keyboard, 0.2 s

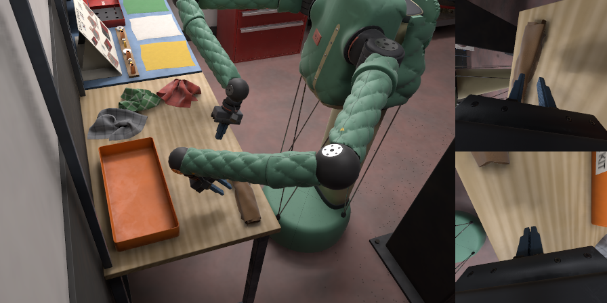R 23 1089 1138, -29 93 -24, -89 -35 -29, 2. L 46 1094 876, 69 72 5, -70 68 -22, 26. Base. Camera 2011, 4 72 70, 100 -5 0

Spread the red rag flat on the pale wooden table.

R> z4 L> a3 r4 s3 j1
